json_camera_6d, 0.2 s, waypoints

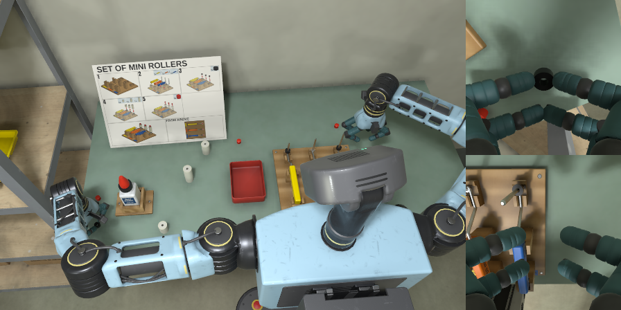R 407 -56 1222, 2 54 84, 100 -7 2, 28, tips 19 -22 109, 19 22 109, -19 22 109, -19 -22 109. L -439 219 1223, 3 54 84, -45 76 -47, 14, tips 19 15 109, 19 -15 108, -19 -6 108, -19 7 108. Base. Camera 1992, -2 -54 -84
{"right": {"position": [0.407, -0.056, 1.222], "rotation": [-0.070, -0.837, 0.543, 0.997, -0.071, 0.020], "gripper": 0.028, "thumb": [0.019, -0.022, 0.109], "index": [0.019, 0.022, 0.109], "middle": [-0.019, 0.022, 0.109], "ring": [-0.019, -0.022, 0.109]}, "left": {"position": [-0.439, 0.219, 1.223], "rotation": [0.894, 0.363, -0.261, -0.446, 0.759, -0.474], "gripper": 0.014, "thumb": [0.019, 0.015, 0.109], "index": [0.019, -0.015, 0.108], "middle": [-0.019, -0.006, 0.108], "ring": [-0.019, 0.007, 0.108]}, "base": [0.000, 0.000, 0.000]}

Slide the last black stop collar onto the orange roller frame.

{"right": {"position": [0.407, -0.056, 1.221], "rotation": [-0.070, -0.837, 0.543, 0.997, -0.070, 0.021], "gripper": 0.028, "thumb": [0.019, -0.022, 0.109], "index": [0.019, 0.022, 0.109], "middle": [-0.019, 0.022, 0.108], "ring": [-0.019, -0.021, 0.109]}, "left": {"position": [-0.440, 0.179, 1.161], "rotation": [0.895, 0.362, -0.261, -0.445, 0.759, -0.475], "gripper": 0.000, "thumb": [0.019, 0.014, 0.108], "index": [0.019, -0.012, 0.107], "middle": [-0.019, -0.004, 0.106], "ring": [-0.019, 0.005, 0.106]}, "base": [0.000, 0.000, 0.000]}
